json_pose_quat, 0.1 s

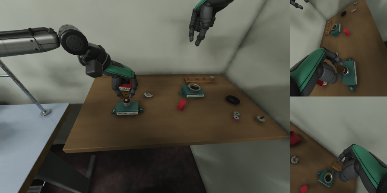R 565 -247 1119, 0 0 -100, 100 0 0, 15, tips 15 25 124, 15 68 125, 6 44 74, -10 40 66, -22 39 60. L 490 3 955, 1 2 -100, -36 93 1, 15, tips 14 -31 124, 25 -60 126, 6 -62 125, -10 -40 61, -21 -40 55. Base. Camera 178 -13 1231, 72 -13 -68, -15 -99 3
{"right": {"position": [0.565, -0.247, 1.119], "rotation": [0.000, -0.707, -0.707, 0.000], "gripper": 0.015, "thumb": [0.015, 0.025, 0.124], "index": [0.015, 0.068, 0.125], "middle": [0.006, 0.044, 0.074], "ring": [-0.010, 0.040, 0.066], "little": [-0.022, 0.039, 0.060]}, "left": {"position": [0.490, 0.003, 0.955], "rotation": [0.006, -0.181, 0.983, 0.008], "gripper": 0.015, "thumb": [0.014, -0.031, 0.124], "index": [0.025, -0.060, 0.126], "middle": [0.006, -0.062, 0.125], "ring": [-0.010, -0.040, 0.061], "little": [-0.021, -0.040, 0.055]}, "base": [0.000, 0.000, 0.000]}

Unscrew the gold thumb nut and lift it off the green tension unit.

{"right": {"position": [0.566, -0.247, 1.118], "gripper": 0.016, "middle": [0.006, 0.044, 0.075], "ring": [-0.009, 0.040, 0.066], "little": [-0.021, 0.039, 0.059]}, "left": {"position": [0.491, 0.003, 0.956], "rotation": [0.007, -0.378, 0.926, 0.003], "gripper": 0.000, "thumb": [0.017, -0.052, 0.117], "index": [0.022, -0.048, 0.121], "middle": [0.005, -0.053, 0.121], "ring": [-0.010, -0.041, 0.058], "little": [-0.021, -0.040, 0.053]}}
